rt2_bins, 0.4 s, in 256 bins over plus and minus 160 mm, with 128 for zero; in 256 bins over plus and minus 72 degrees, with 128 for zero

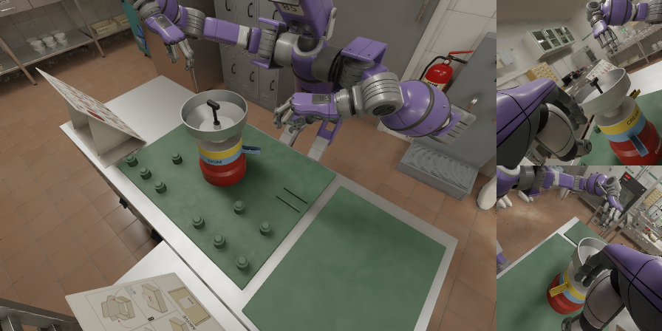R 479 -240 1210, 0 2 -100, -8 100 2, 57, tips 15 11 124, 24 82 125, 6 83 125, -10 41 66. L 475 180 1168, 22 -43 -88, -45 76 -48, 22, tips 15 -28 124, 24 -66 125, 6 -65 125, -10 -40 66. Base. Camera 892 434 1585, -46 -44 -77, -66 75 -4

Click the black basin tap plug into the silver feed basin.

0 124 116 128 128 128 128 105 128 128 128 128 128 128 128 128 128 128 128 128 128 128 128 128 128 128 197 128 128 128 128 128 128 128 128 128 128 128 128 128 128 128
